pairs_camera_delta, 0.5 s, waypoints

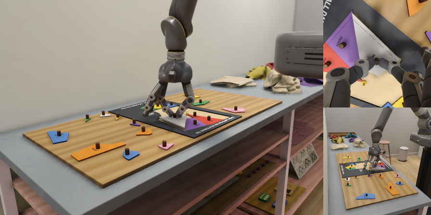R 45 12 953, -1 96 27, -97 -7 21, 6, tips 0 -17 175, 30 95 177, 0 12 178, -30 95 176. Base. Camera 315, -3 -96 -26

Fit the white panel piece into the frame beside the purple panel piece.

position x=+0 y=+5 z=+1 rotation rx=+0.1 ry=+0.6 rz=+0.2 grip=-6 thumb thumb_x=+0 thumb_y=+8 thumb_z=-4 index index_x=+0 index_y=+0 index_z=+0 middle middle_x=+0 middle_y=-14 middle_z=-6 ring ring_x=+0 ring_y=+0 ring_z=+0 | base forward=+0 left=+0 turn_left=+0.0
